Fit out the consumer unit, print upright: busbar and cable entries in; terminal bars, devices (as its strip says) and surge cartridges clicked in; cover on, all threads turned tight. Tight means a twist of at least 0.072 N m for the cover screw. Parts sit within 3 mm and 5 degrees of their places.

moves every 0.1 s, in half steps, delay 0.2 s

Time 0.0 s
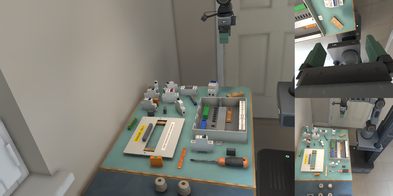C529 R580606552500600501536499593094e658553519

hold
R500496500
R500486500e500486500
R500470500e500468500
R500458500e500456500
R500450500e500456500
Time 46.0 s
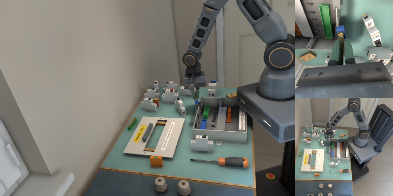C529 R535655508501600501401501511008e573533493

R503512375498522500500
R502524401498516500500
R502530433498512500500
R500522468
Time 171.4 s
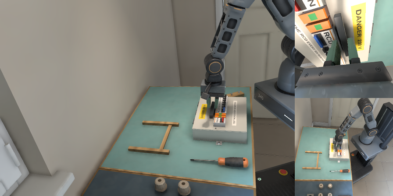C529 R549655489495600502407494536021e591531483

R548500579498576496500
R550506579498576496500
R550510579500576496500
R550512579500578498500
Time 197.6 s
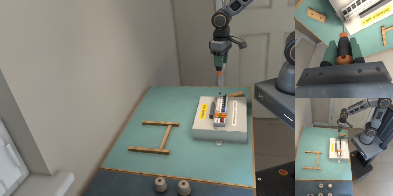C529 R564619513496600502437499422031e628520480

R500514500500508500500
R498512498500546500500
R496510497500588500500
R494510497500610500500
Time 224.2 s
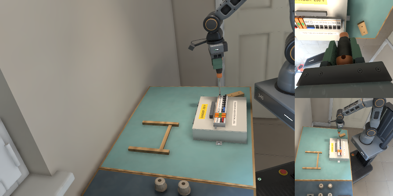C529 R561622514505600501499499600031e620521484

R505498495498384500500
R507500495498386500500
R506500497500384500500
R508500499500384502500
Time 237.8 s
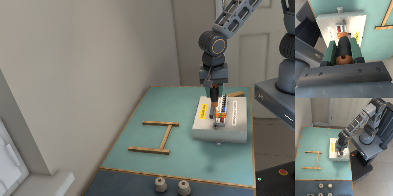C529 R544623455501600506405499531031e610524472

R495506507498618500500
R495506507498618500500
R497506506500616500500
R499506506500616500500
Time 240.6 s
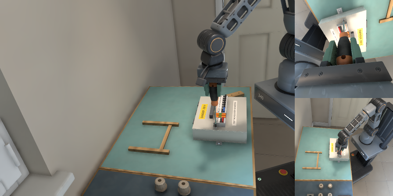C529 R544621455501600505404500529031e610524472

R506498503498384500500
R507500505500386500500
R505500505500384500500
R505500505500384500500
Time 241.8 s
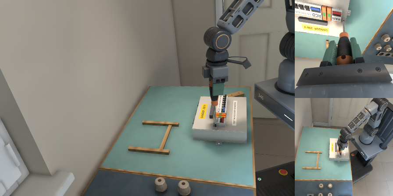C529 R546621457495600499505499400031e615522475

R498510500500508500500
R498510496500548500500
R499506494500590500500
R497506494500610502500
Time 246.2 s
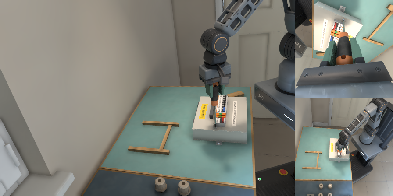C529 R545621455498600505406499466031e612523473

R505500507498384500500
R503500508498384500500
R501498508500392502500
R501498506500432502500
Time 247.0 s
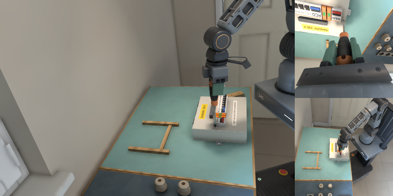C529 R546622457495600499505499400031e615522475

R502506500
R502510498500508500500
R501510496500546500500
R499508494500590500500
R497506492500612500500
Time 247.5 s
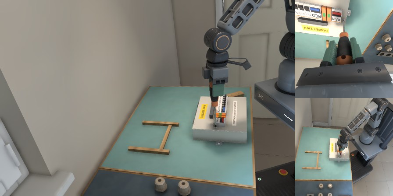C529 R546623457495600499503499400031e615522474

R495506493500614500500
R493506495500616500500
R493506495500618500500
R492506497500618500500
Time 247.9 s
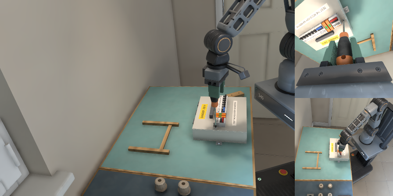C529 R546623456495600503435500424031e613523473

R492506499500616500500
R492506501500616500500
R492506501500616500500
R492506503500618500500
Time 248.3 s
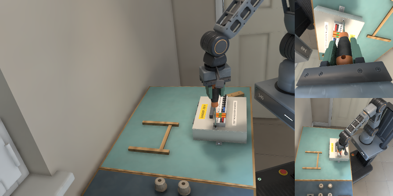C529 R544623455499600506400499500031e610524472

R495506505498618500500
R495506507498618500500
R497506506500616500500
R497506506500616500500
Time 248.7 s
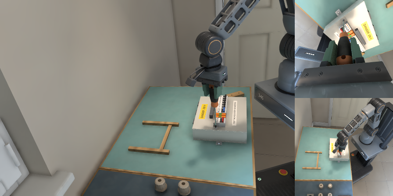C529 R543623456504600505434499575031e607524472

R499506508500616500500
R501506508498618502500
R503506508500618502500
R505506505500618500500
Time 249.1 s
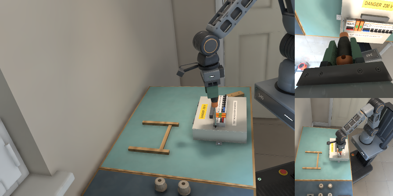C529 R542623457506600500513499599031e606525473

R505506505500618500500
R506506503500618500500
R506504501500608500500
R504498501500568500500
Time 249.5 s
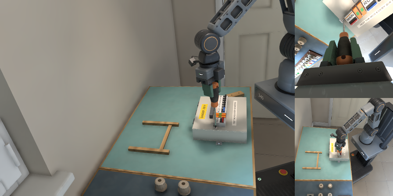C529 R543623459504600496584499554031e608524474

R500490500500520500500
R496488499500458500500
R494494497498410502500
R494500497498388500500
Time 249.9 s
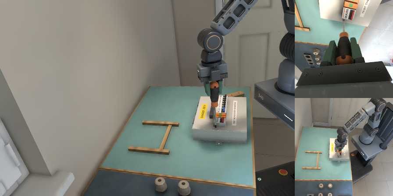C529 R544622459501600495600499507031e611523475

R494500497500384500500
R495500495500384500500
R497500492500386500500
R497500492500384500500
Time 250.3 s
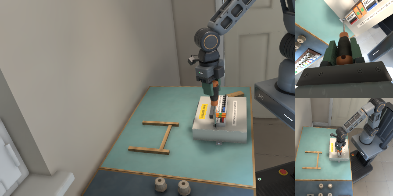C529 R543622458505600497568499573031e609524474

R499500492498384500500
R501500494498384500500
R503500494500384500500
R505500493500384500500
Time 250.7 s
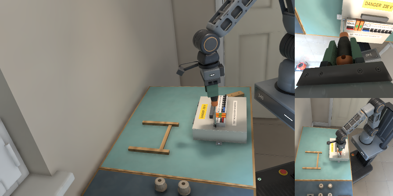C529 R542622456506600501490500600031e607524473

R507500495500384500500
R508498497498384500500
R508498497498382500500
R508500499500384500500
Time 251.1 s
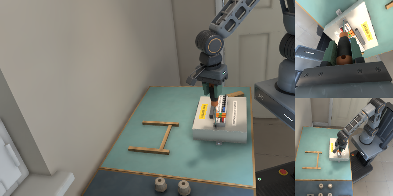C529 R543622455503600505418500558031e609524472

R508500501500384502500
R506498503500384500500
R507500505500384500500
R505500505500384500500
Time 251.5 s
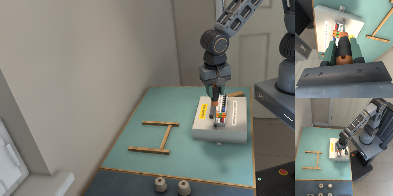C529 R545622455498600505403499476031e612523473

R505498505498382500500
R503498508498382500500
R501500508500392500500
R500500504500432500500
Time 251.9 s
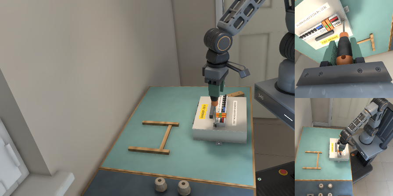C529 R546622456495600502454499411031e615522474

R500500502500474500500
hold
hold
R500504500500500500500
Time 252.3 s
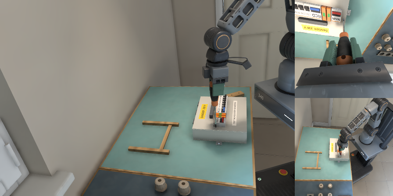C529 R546622457495600499505499400031e615522475

R500510500500506500500
R500510496500546500500
R499508494500590500500
R497506492500612500500
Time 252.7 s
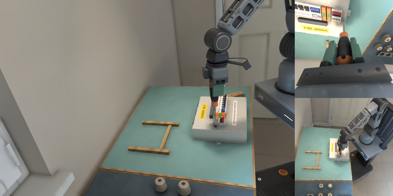C529 R546623457494600499503499400031e615522474

R495506493500616500500
R493506495500618500500
R493506495500616500500
R492506497500618500500
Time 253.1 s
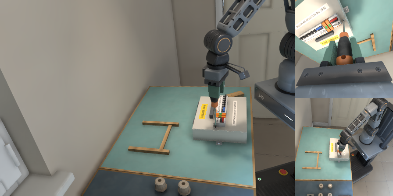C529 R546623456495600503435500424031e613523473

R492506499500618500500
R492506501500618500500
R492506501500616500500
R492506503500616500500
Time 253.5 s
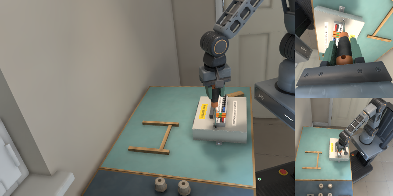C529 R544623455500600506400500500031e610524472

R495506505500618502500
R495506507500618502500
R495506507500616500500
R497506508500616500500
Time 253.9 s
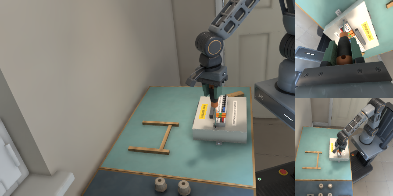C529 R543623456504600505434499575031e607524472

R499506508500618502500
R501506508500618502500
R501506506500616500500
R503506506500616500500
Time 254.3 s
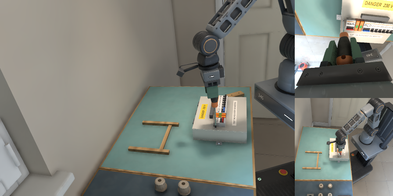C529 R542623457506600500514499599031e606525473

R505506505500618502500
R506506503500618502500
R506504503500610502500
R504498501500570500500
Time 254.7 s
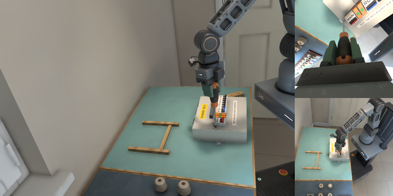C529 R543623459504600496584499555031e608524474

R500490500500520500500
R496490499500458500500
R494494497500408502500
R494500497500388500500
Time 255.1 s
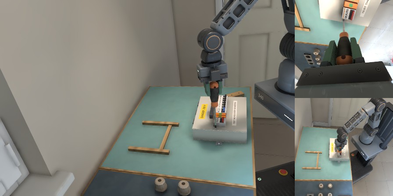C529 R544623459501600494600499507031e611523475

R494500497500386500500
R495500495498384500500
R497500492498384500500
R497498492500384500500
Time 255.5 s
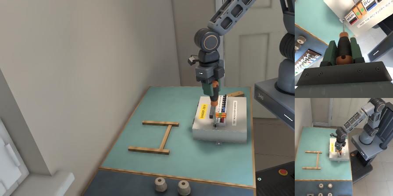C529 R543622458505600497569499573031e608524474

R499498492500384500500
R501500492500384500500
R503500494500384500500
R505500495500384500500
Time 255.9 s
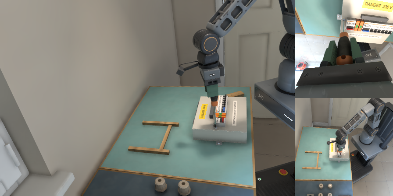C529 R542622457506600501490499599031e607524473

R505500495498386500500
R508500497498384500500
R508500497500384500500
R508500499500384500500
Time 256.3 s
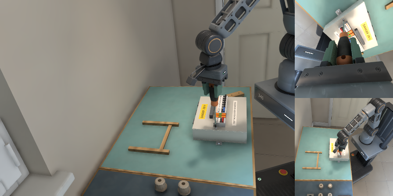C529 R543622455503600505418500557031e608524472

R508500501500384500500
R506498503500386500500
R506498503500384500500
R505500505498384500500
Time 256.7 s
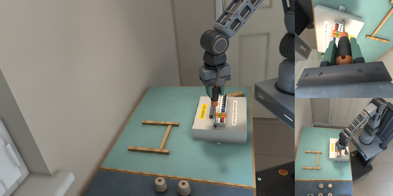C529 R545622455498600506403500476031e611523473

R505500507498382500500
R503498508500384500500
R501498508500390502500
R500500504500432500500
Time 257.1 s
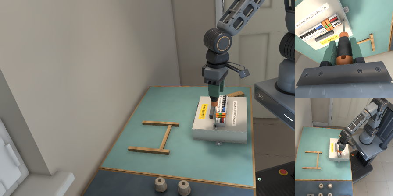C529 R546622456495600502454499411031e614522474

R500500502500474500500
R500500500
hold
hold
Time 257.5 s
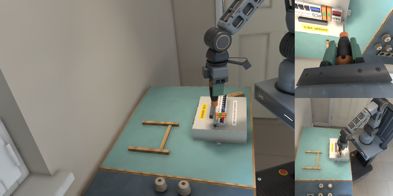C529 R546622457494600499505500400031e615522474

R500504500
R502510498500506500500
R502510498500536500500
R500506496500570500500
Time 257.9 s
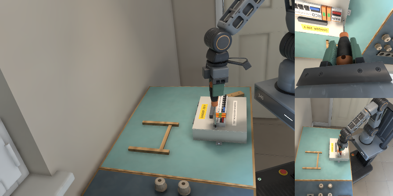C529 R546623457494600499505499400031e615522474

R497506494500586500500
R497506494500590498500
R497506494500592498500
R497506494500590500500
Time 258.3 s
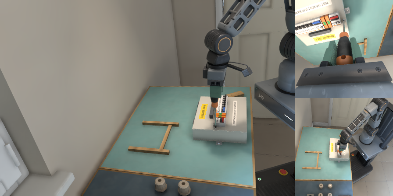C529 R546623456494600502456500410031e614522474

R496506497500590500500
R496506497500584500500
R496506499498554500500
R498506500498520500500
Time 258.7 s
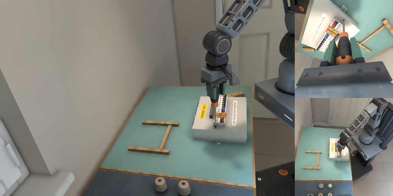C529 R545623455497600505410500456031e612523473

hold
R500506500
R500506500500506500500
R498506500498532500500
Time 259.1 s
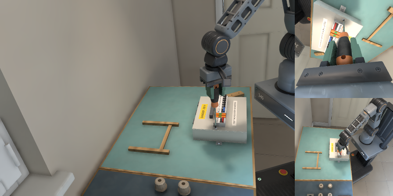C529 R545623455498600506404499471031e611523472

R496506500498558498500
R494506499498572498500
R496506499500572500500
R498506500500548500500
